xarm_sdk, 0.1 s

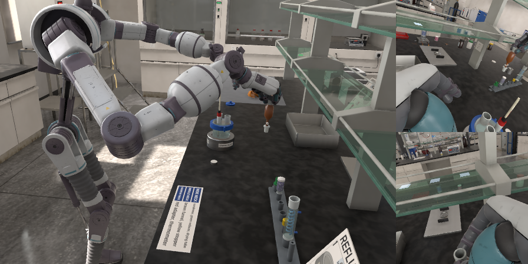R 792 -303 1145, 38 52 -76, 81 -59 0, 4, tips 21 41 153, 24 76 155, 9 56 78. L 701 209 1085, -40 -65 -65, -85 53 -1, 119, tips 21 14 152, 30 -130 154, 6 -130 154. Base. Camera 364 -1474 1512, 11 92 -39, 99 -11 3
right.set_servo_cartesian([792.2, -303.2, 1144.7, 180.0, -40.3, 53.9])
right.set_gripper_position(29)
right.move_thumb(21.1, 41.0, 153.0)
right.move_index(23.7, 75.5, 154.7)
right.move_middle(9.1, 55.5, 78.4)
left.set_servo_cartesian([700.7, 208.7, 1085.3, -179.2, -49.3, -122.6])
left.set_gripper_position(850)
left.move_thumb(21.2, 13.7, 151.9)
left.move_index(29.5, -129.7, 153.5)
left.move_middle(5.7, -130.3, 154.3)
base.move(0.0, 0.0, 0.0)

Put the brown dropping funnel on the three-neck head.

right.set_servo_cartesian([781.2, -235.0, 1144.5, 180.3, -40.2, 54.1])
right.set_gripper_position(0)
right.move_thumb(22.2, 52.3, 150.0)
right.move_index(25.1, 64.6, 151.6)
right.move_middle(9.1, 55.5, 78.3)
left.set_servo_cartesian([700.6, 208.9, 1084.9, -179.2, -49.3, -122.6])
left.move_thumb(21.2, 13.7, 152.0)
left.move_index(29.6, -129.6, 153.6)
left.move_middle(5.7, -130.0, 154.0)
base.move(0.1, 0.0, 0.0)
